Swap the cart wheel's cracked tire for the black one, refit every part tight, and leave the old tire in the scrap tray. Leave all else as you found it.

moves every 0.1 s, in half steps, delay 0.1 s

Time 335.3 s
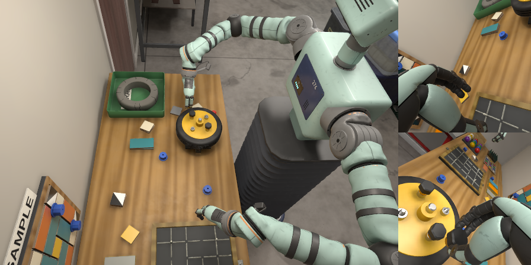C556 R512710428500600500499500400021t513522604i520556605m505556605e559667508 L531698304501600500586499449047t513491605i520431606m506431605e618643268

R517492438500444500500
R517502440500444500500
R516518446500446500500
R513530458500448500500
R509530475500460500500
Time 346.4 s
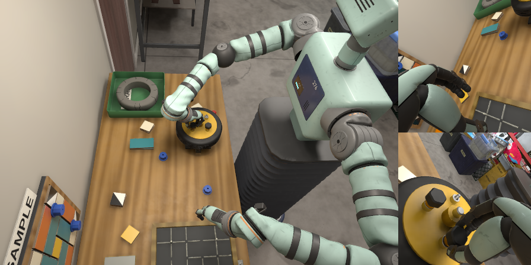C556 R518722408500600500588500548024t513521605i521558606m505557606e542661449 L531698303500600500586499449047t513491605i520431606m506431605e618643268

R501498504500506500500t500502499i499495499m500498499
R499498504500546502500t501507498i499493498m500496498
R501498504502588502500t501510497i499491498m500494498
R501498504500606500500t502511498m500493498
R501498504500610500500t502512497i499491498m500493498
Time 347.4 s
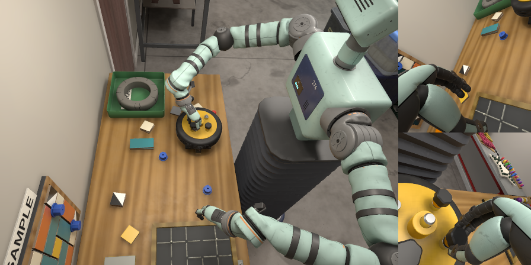C556 R517722409500600501555501417021t511522604i521556606m505555605e545666480 L531698304501600500586499449047t513491605i520431606m506431605e618643268

R503500505500610502500
R503498505498608502500
R505500505498606500500
R507500504498606500500
R506498501498608502500e521552496
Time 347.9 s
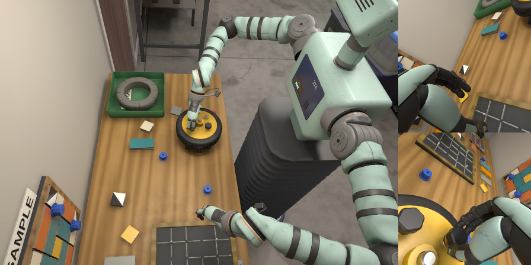C556 R517722410501600502458502409021t512523604i521557606m505555605e551663497 L531699304501600500586499449047t513491605i520431606m506431605e618643268

R506498501498610502500
R504498501498612502500
R504498499499612504500
R504498499502612502500
R502498498502610502500
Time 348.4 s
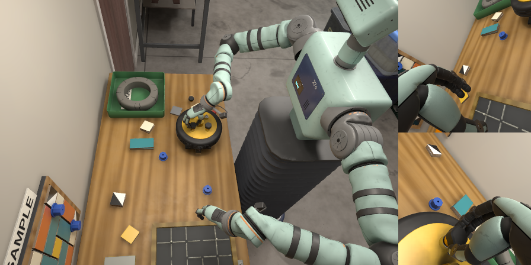C556 R518722410501600500400501492021t513522604i521557606m505555605e554678488 L531698304500600500586499449047t513491605i520431606m506431605e618643268

R502496498502604502500t502511497i499493498m500495498e529568394
R502496498500566502500t501505499i500498499m500498499
Rt501500500i500501500m500501500
R502496500502506502500t501499500i500502500m500501500
R502496500502498502500t502498500i500502500m500502500
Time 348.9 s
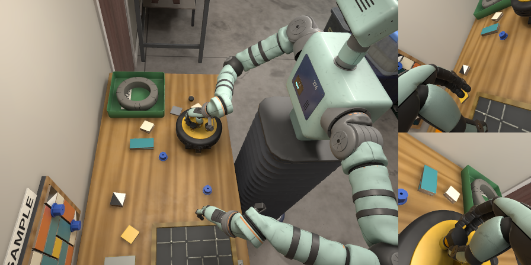C556 R518722409500600500413500549023t511521604i521558606m505556606e559692469 L531698304501600500586499449047t513491605i520431606m506431605e618643268

R502498500500460500500t501498500i500503500m500502500
R502498502498416500500t501496500i500505500m500505500
R501496504498396500500t500497500i499503500
R501496504498390500500
R501496504498388500500
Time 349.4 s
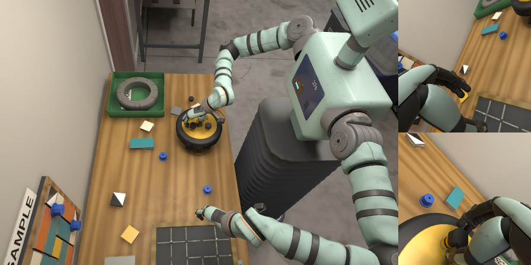C556 R518722409500600501401500490032t512517604i520562606m505562606e554682483 L531699304501600500586499449047t513491605i520431606m506431605e618643268

R502494502498388500500i500499500
R502496500498390498500
R502498500498390498500
R498496502498392498500
R495494503498396500500
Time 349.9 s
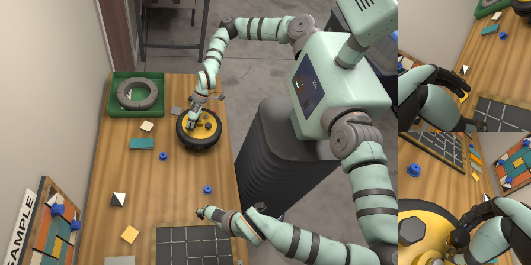C556 R518723410500600502460502408033t512517604i520562606m505562606e552665498 L531698304500600500586499449047t513491605i520431606m506431605e618643268

R498492502496396499500
R502494498497392497500
R502494498498390498500
R502496498498390500500
R504496499498390500500
